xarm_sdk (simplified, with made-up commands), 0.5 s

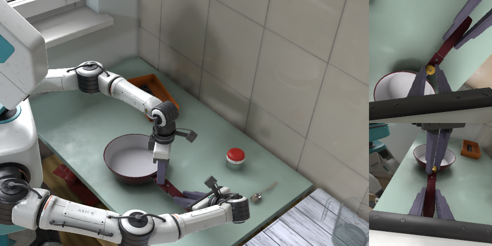R 541 -172 831, -28 78 -56, 94 34 0, 27. L 506 -77 842, 0 0 -100, -44 -90 0, 25. Base. Camera 58 -1187 2093, 32 69 -65, 93 -36 7
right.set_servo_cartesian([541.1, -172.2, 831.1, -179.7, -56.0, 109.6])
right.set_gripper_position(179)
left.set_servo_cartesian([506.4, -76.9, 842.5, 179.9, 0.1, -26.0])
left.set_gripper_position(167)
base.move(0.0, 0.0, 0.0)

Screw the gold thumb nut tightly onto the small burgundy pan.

right.set_servo_cartesian([541.3, -172.0, 831.2, -178.6, -55.6, 109.7])
right.set_gripper_position(399)
left.set_servo_cartesian([506.5, -77.9, 842.4, 179.8, 0.1, -27.7])
left.set_gripper_position(280)
